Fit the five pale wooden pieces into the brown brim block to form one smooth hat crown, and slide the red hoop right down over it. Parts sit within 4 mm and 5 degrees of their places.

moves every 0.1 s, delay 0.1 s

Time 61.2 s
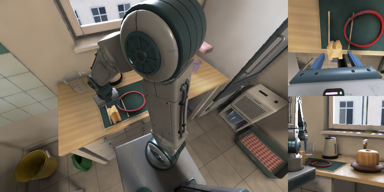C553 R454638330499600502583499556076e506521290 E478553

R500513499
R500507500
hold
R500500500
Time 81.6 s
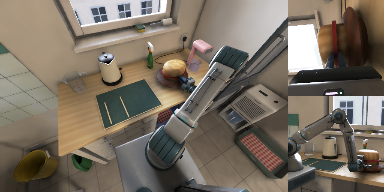C553 R569651408456505590504600496012e577564336 E478553

R500509500
R500504500
hold
hold
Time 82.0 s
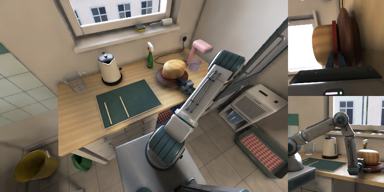C553 R569655408456504590503600497012e579568337 E478553

R500500500499500500510
R500500500499500500506
hold
hold
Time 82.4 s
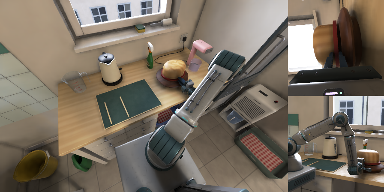C553 R569655409456504590503600497018e579568337 E478553

R500502500
R503501495
R506500488
R510495480
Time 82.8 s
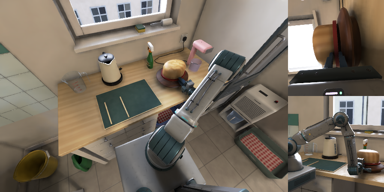C553 R569655408456504590503600497018e579568337 E478553

R512488476499500499500
R510477479496500498500
R507469484493500496500
R504462489491500495500
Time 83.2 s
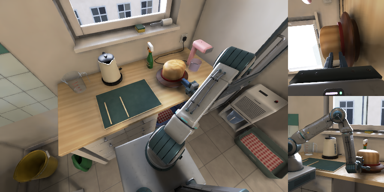C553 R574648399456509590505600493018e579562332 E478553

R503459492489500494500
R502459494488500494500
R502461495488499495500
R502469496490499496500
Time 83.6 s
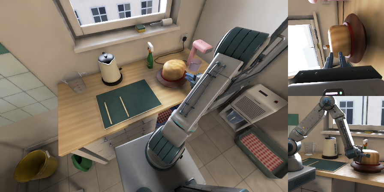C553 R575632396458526587513597478018e566542321 E478553

R502478498493500497500
R501489499
hold
R500500500
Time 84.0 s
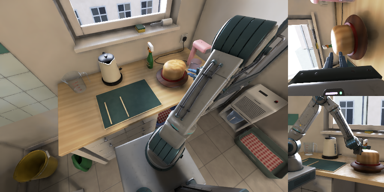C553 R576624395459535584517594470018e557534314 E478553

hold
hold
hold
hold
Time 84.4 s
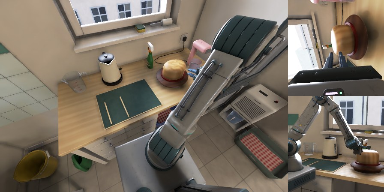C553 R576624395459534584517594470018e557534314 E478553

hold
hold
hold
hold
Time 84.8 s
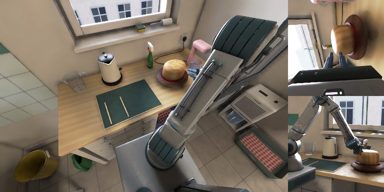C553 R576624395459534584517594470018e557534314 E478553

done
